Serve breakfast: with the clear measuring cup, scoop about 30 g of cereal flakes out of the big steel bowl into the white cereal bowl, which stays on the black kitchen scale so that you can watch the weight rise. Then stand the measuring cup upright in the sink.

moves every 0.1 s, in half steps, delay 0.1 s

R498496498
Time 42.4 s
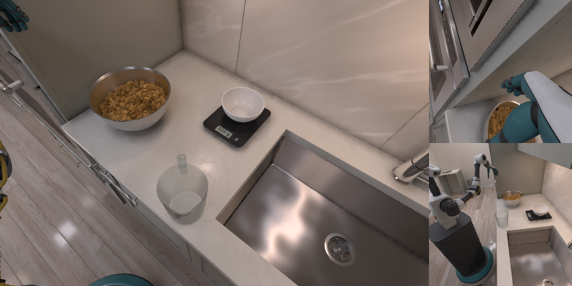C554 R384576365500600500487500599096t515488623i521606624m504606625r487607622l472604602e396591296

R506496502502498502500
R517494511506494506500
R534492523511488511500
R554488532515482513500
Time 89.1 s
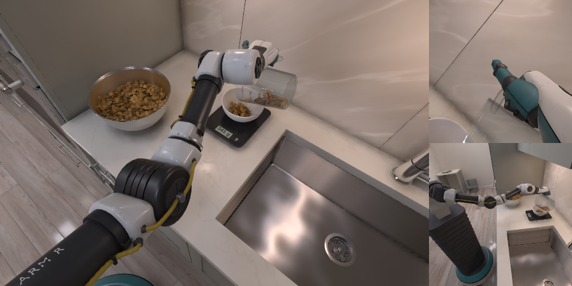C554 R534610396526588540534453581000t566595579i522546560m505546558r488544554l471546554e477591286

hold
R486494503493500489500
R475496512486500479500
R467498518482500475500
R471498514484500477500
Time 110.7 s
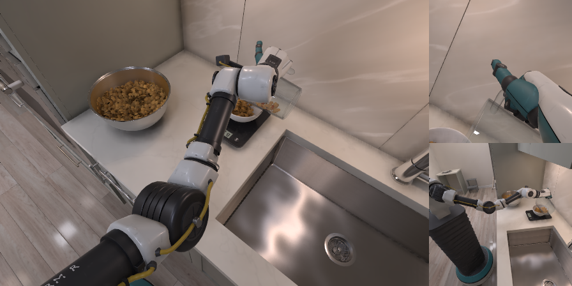C554 R541609391510582557550447568000t566595579i523545560m505546558r488543553l471546554e485596277

R504486476529494536500
R464484495518488525500
R427480510507482515500
R400478518500478506500
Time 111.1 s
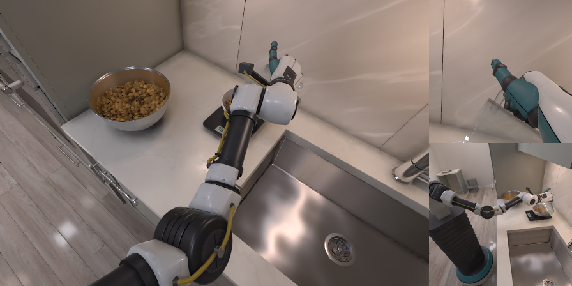C554 R541606388487568572561448560000t566595579i523545560m505546558r488543553l471546554e493598269

R388476520498478500500
R384476519498476500500
R385476515498476500500
R385476511500476500500
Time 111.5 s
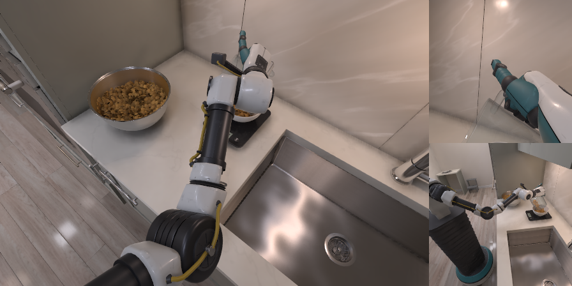C554 R518603393474568569551450569000t566595579i523545560m505546558r488543553l471546554e489602269

R383476509500476500500
R381476507500474500500
R383474505500476500500
R384474501502476502500
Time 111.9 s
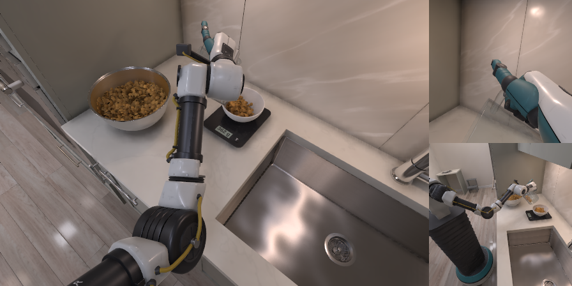C554 R493599395462568563538450577000t566595579i523545560m505546558r488543553l471546554e482606272

R384474499502476500500
R388476499500478498500
R392478498500480494500
R408484497500486480500
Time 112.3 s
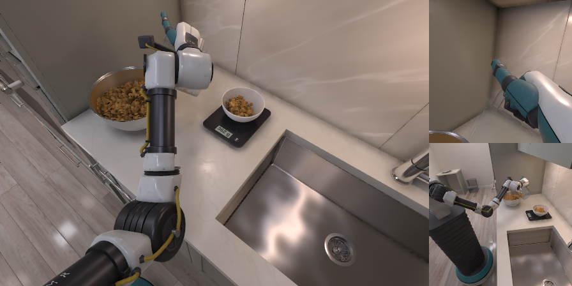C554 R468594396452568556525449582000t566595579i523545560m505546558r488543553l471546554e473609277

R424490498499490466500
R434494499497494456500
R440500499498498452500
R440502499498500450500
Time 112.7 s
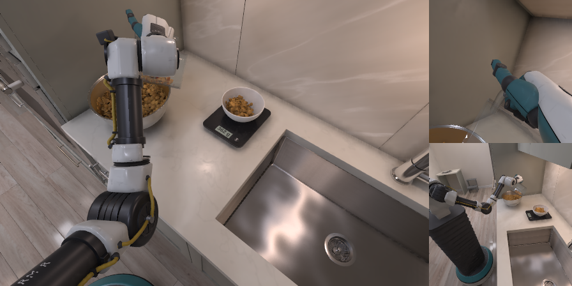C554 R452593396464577552507446584000t566595579i523545560m505546558r488543553l471546554e459610282

R438506499498500450500
R436508501498500450500
R440510501498502450500
R440510499496502450500
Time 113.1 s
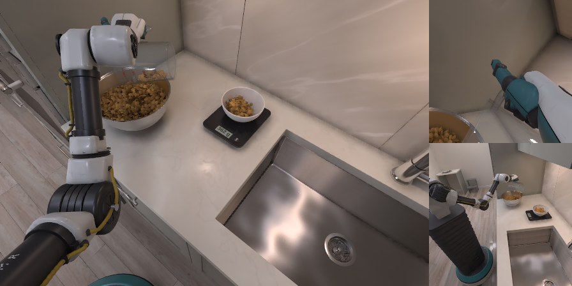C554 R440596397494586551487449585000t567595579i523545560m505546558r488543553l471546554e440610285

R442510498496500452500
R448512498497500456500
R454512498499500460500
R466506499500500470500
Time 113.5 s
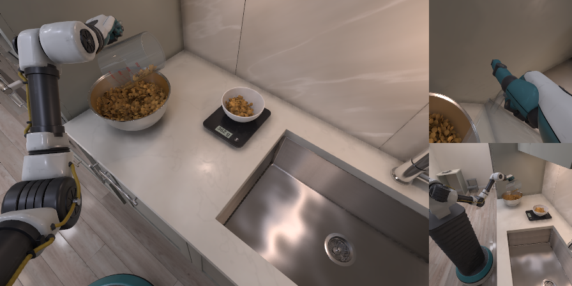C554 R430599397524584549471458586000t567595579i523545560m505546558r488543553l471546554e423608285

R476502498500500480500
R488498497499500488500
hold
hold
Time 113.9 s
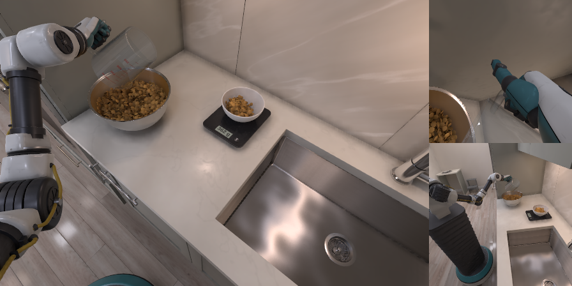C554 R425601397538579548465464586000t567595579i523545560m505546558r488543553l471546554e417607284

hold
hold
hold
hold
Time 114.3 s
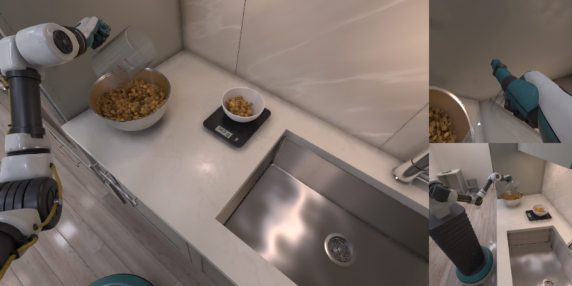C554 R425601397538579548465464586000t567595579i523545560m505546558r488543553l471546554e417607284

hold
R502492496502500506500
R510488497501500516500
R524482496502500528500
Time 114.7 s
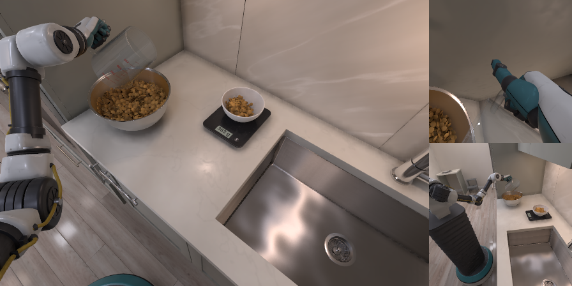C554 R425600397536579549465463586000t567595579i523545560m505546558r488543553l471546554e417607284

R538478495501500536500
R553478494503500544500
R561478495502500552500
R563480495502500554500
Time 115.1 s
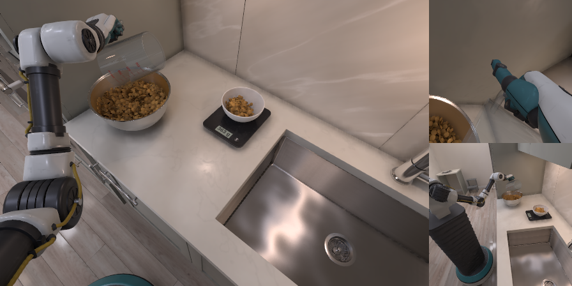C554 R432597397515585550476454586000t567595579i523545560m505546558r488543553l471546554e428608285

R563480495502500552500
R555482494502500548500
R549484494503500542500
R535490495502500530500
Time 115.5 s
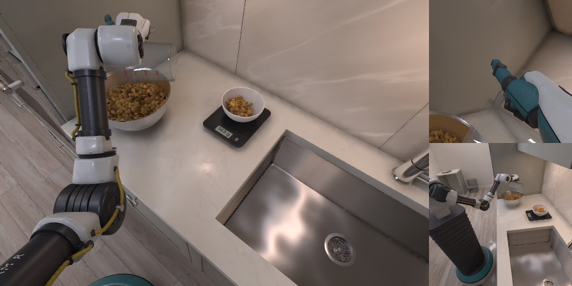C554 R445594397481584551496447585000t567595579i523545560m505546558r488543553l471546554e448610285

R522492496500500520500
R508494497501500510500
hold
R498496496500500500500
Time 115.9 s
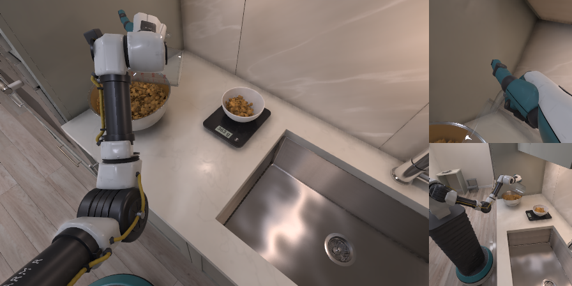C554 R450593396467579552505446584000t567595579i523545560m505546558r488543553l471546554e456610283

hold
hold
R502496494501500490500
R507498488504498480500
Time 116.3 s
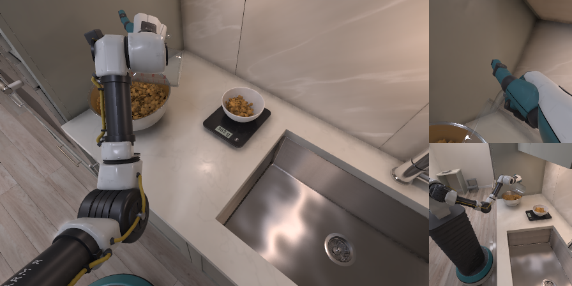C554 R450593396467579552505446584000t567595579i523545560m505546558r488543553l471546554e457610282

R513498483504498468500
R520500477505498456500
R524502474506498446500
R526506470507498440500
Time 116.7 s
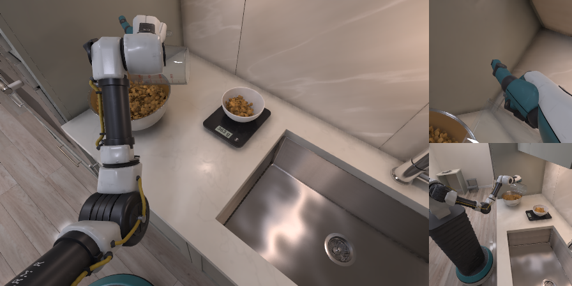C554 R454594393484582554492444583000t567595579i523545560m505546558r488543553l471546554e457612281

R527508466505498438500
R529512462503498436500
R529514460501498436500
R529518460499500438500
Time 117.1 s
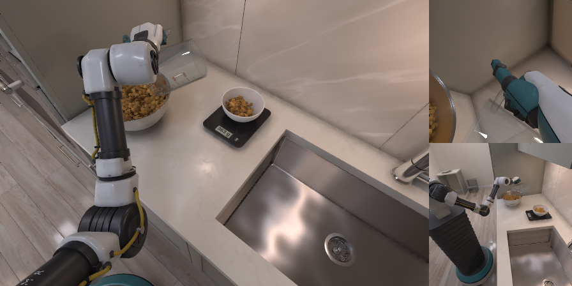C554 R462597387520579558467450580000t567595579i523545560m505546558r488543553l471546554e456617277

R529522458497500438500
R527524456497500440500
R530526454495500437500
R530526454493500437500
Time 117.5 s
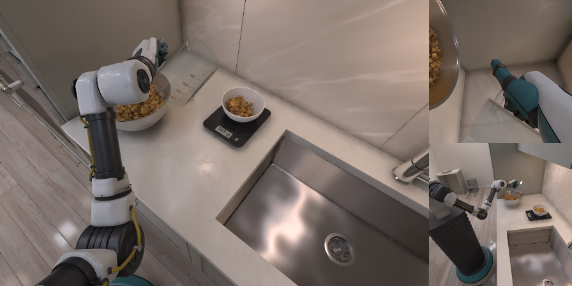C554 R470601378553563557448471580000t567595579i523545560m505546558r488543553l471546554e454623269

R530524454491502437500
R527522456489502439500
R527520456487500439500
R529518456485500439500
